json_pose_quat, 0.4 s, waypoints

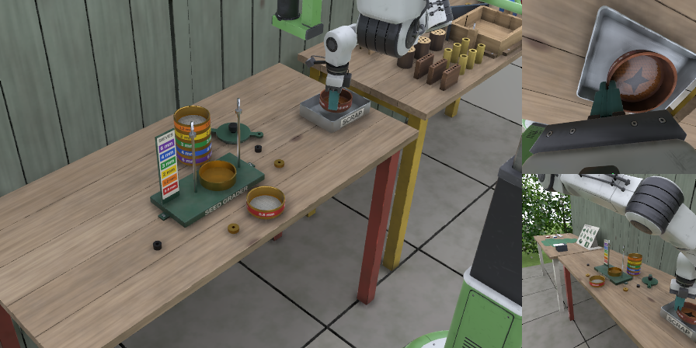R 705 -328 65, 0 0 -100, 51 -86 0, 4. Base. Camera -408 1129 1201, 55 -56 -62, -71 -71 1
{"arm": {"position": [0.705, -0.328, 0.065], "rotation": [0.001, -0.965, -0.262, 0.000], "gripper": 0.004}, "base": [0.000, 0.000, 0.000]}

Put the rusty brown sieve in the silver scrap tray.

{"arm": {"position": [0.704, -0.326, 0.036], "rotation": [0.000, -0.965, -0.263, -0.001], "gripper": 0.000}}
